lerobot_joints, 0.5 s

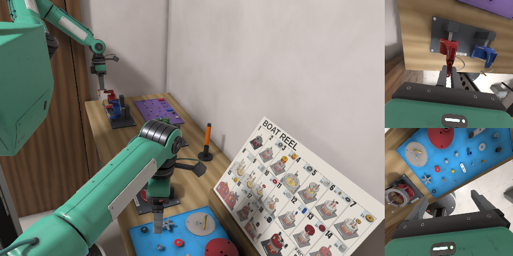R joints 69 53 -69 115 -100 98 -121, 517 -256 999, 0 0 -100, 0 -100 0, 110. L joints 53 126 -94 114 113 -50 -4, 184 642 935, 7 -20 -98, 35 -91 21, 11. Torso joints 681. Base. Camera 530 -764 1536, 9 86 -50, 100 -6 8
{"right_j1.pos": 69.1, "right_j2.pos": 53.5, "right_j3.pos": -69.5, "right_j4.pos": 115.2, "right_j5.pos": -99.6, "right_j6.pos": 98.2, "right_j7.pos": -121.2, "right_grip.pos": 100, "left_j1.pos": 53.0, "left_j2.pos": 126.0, "left_j3.pos": -93.7, "left_j4.pos": 114.0, "left_j5.pos": 113.4, "left_j6.pos": -50.5, "left_j7.pos": -4.2, "left_grip.pos": 10, "t1.pos": 681.2, "forward.pos": 0.0, "left.pos": 0.0, "turn_left.pos": 0.0}

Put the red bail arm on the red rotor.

{"right_j1.pos": 69.1, "right_j2.pos": 53.5, "right_j3.pos": -69.5, "right_j4.pos": 115.2, "right_j5.pos": -99.6, "right_j6.pos": 98.2, "right_j7.pos": -121.2, "right_grip.pos": 100, "left_j1.pos": 49.4, "left_j2.pos": 125.9, "left_j3.pos": -91.5, "left_j4.pos": 117.0, "left_j5.pos": 107.0, "left_j6.pos": -47.9, "left_j7.pos": 2.8, "left_grip.pos": 0, "t1.pos": 681.2, "forward.pos": 0.0, "left.pos": 0.0, "turn_left.pos": 0.0}
